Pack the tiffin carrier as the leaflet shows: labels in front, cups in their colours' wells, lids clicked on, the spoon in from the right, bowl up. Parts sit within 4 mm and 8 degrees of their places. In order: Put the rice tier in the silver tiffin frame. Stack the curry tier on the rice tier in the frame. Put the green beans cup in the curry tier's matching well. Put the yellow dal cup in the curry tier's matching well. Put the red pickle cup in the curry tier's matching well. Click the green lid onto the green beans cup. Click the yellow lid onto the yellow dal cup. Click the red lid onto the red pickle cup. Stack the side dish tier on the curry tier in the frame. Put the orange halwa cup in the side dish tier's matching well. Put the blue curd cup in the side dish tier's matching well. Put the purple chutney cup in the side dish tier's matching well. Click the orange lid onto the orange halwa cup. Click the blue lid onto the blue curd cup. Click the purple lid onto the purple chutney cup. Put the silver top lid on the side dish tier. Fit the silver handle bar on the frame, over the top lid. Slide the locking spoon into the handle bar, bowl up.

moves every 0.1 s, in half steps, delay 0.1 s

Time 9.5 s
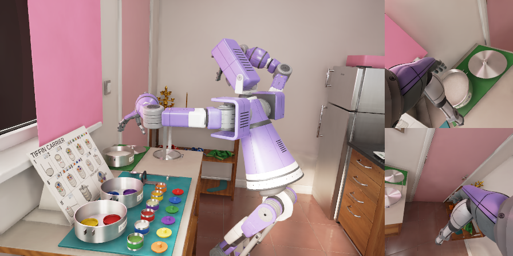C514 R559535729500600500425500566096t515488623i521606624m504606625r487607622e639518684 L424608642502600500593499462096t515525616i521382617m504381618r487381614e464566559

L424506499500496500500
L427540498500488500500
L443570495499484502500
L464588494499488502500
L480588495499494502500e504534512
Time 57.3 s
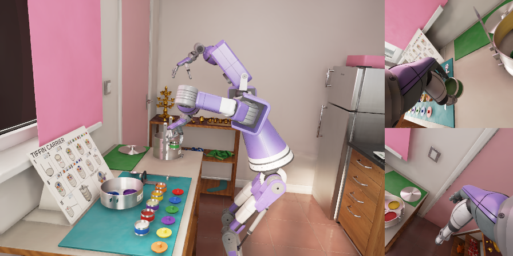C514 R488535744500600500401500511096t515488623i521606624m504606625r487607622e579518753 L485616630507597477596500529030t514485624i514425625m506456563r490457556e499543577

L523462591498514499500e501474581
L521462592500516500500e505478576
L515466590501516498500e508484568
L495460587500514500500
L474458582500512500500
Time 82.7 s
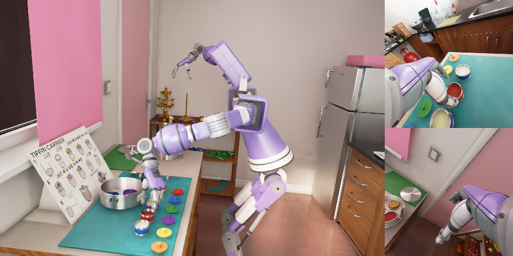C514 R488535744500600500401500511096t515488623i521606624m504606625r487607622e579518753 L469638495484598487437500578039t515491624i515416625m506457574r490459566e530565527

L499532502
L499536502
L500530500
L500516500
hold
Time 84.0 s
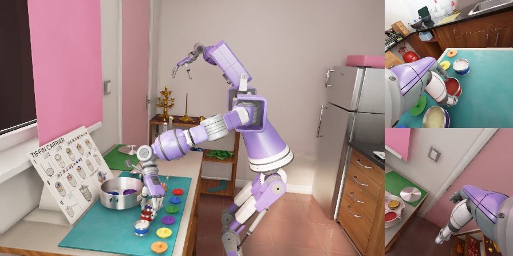C514 R488535744500600500401500511096t515488623i521606624m504606625r487607622e579518753 L469646495484598487437500578032t515485624i515421626m506457574r490459565e528568529

Lt500497500i500504500
Lt501488498i501512498m500500497r500500498
Lt501480496i502519496r500500497
Lt501479496i502521496m500500497r500500497
Lt502477495i503522495m500500497r500500497
Lt502478496m500500497r500500497
Lm500500497r500500497
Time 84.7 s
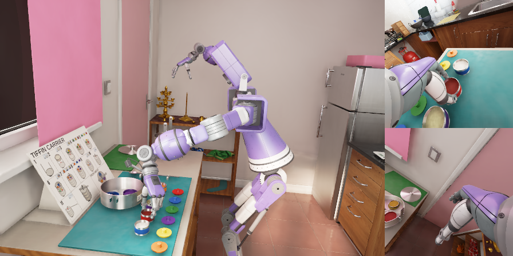C514 R488535744500600500401500511096t515488623i521606624m504606625r487607622e579518753 L469646495484598487437500578028t515483624i515423625m506457571r490459563e528568529

Li502522495m500500497r500500497
hold
Lm500500497r500499497
L500496500
L500480500m500500497r500499498
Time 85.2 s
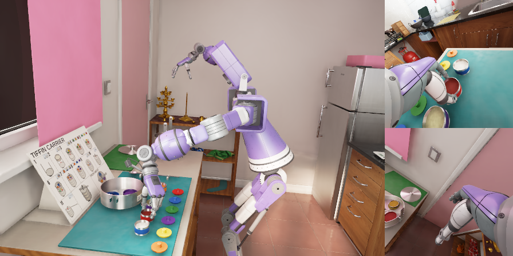C514 R488535744500600500401500511096t515488623i521606624m504606625r487607622e579518753 L469646495484598487437500578028t515483624i516423625m506457566r490459558e528568529

L499460502500502500500
L493442514500510500500m500499498r500499499e517472489
L485428531500520500500
L476432555500526500500
L472438575501532498500
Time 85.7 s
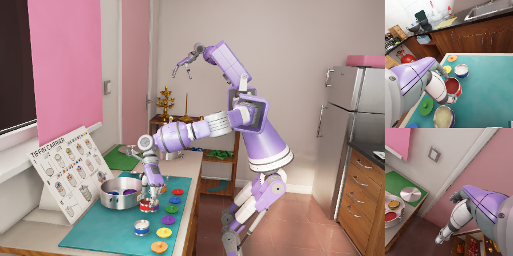C514 R488535744500600500401500511096t515488623i521606624m504606625r487607622e579518753 L467633498483598488443500582029t515483624i516423625m506456563r490457556e532563526

L469446589501534498500
L471454594500534500500
L477458596500536500500e489482507
L481460597500536500500e488478509
L487460599500534500500e488480509
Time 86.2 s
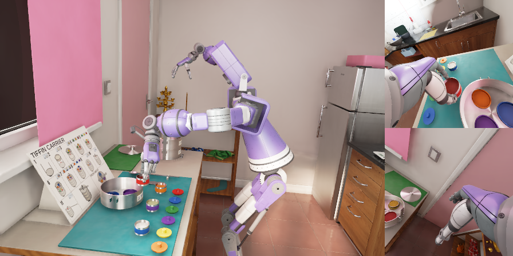C514 R488535744500600500401500511096t515488623i521606624m504606625r487607622e579518753 L459619522480598494472500596029t515483624i516423625m506456563r490457556e532558527

L493460599503534499500e488482511
L500460602503534499500e488482509
L506460597500532500500e488482511
L513458596500534500500e487484512
L516456594503534499500e487480514
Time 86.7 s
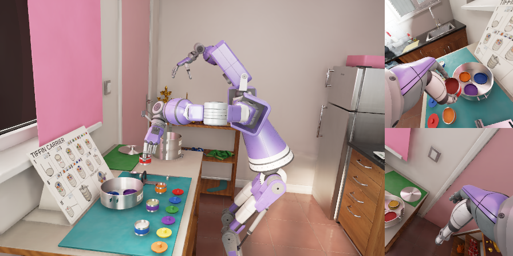C514 R488535744500600500401500511096t515488623i521606624m504606625r487607622e579518753 L458608550479598500504501600029t515483624i516423625m506456563r490457556e528553530

L521456596503534499500e486474516
L525458598500532500500t503478495m500499500
L528458597500532500500
L530458595501534498500
L532460596501534498500e480466527
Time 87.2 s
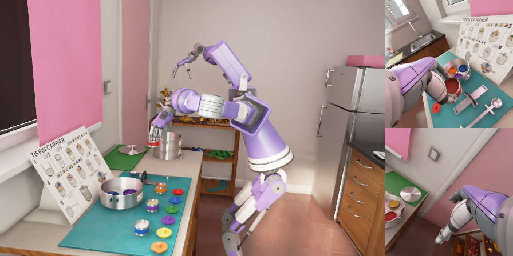C514 R488535744500600500401500511096t515488623i521606624m504606625r487607622e579518753 L464596577480598507535501594029t516483624i516423625m506455563r490457556e524547534

L532462596503534499500
L531464598503534499500
L531466598500534500500
L531472598500534500500e472466550
L531476598501534498500e473468552
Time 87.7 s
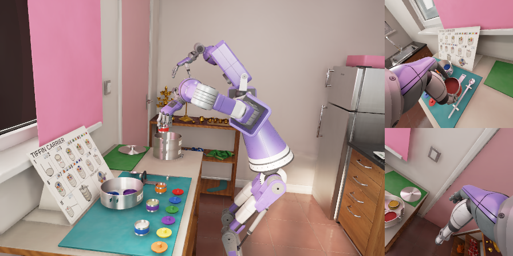C514 R488535744500600500401500511096t515488623i521606624m504606625r487607622e579518753 L473586603484598513563501577029t516483624i516423625m506455563r490457556e517539545

L529480604503536499500e473470558
L525486604503536499500e472478562
L521490603500536500500e473480565
L519498604500538500500e473488565
L514506606502538501500e472498567
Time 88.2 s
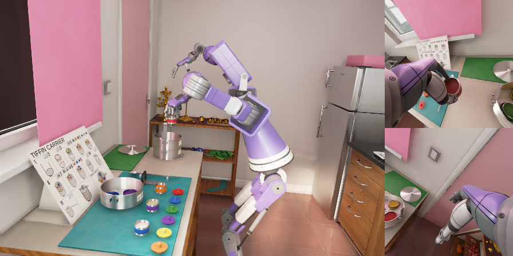C514 R488535744500600500401500511096t515488623i521606624m504606625r487607622e579518753 L481582631489598517585500552029t516483624i516423625m506455563r490457556e509531561

L507516606503538499500e474506569
L502524604503538499500e475512565
L498530603502538501500
L494538602502538501500
L491546599502536501500
